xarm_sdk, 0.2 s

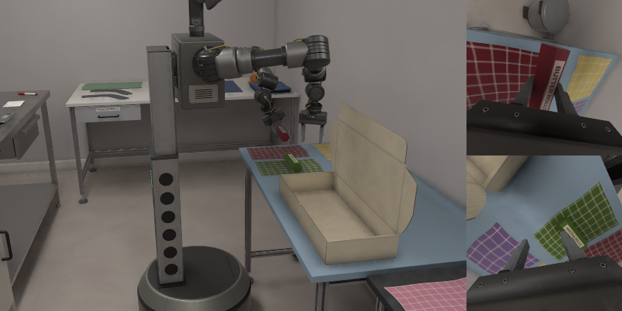R 503 -204 165, 0 1 -100, -86 51 1, 63. L 484 157 90, 46 -9 -88, 88 -8 47, 42. Base. Camera -221 -1989 776, 20 92 -34, 98 -21 -1
right.set_servo_cartesian([502.6, -203.7, 164.9, 179.6, 0.4, -120.9])
right.set_gripper_position(487)
left.set_servo_cartesian([484.1, 156.6, 90.2, 152.2, 2.5, 83.8])
left.set_gripper_position(322)
base.move(0.0, 0.0, 0.0)

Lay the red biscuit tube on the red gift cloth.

right.set_servo_cartesian([520.8, -192.4, 139.7, 179.8, 1.3, -112.4])
right.set_gripper_position(433)
left.set_servo_cartesian([478.9, 137.0, 76.0, 152.2, 2.5, 84.8])
left.set_gripper_position(293)
base.move(0.2, 0.0, 0.0)
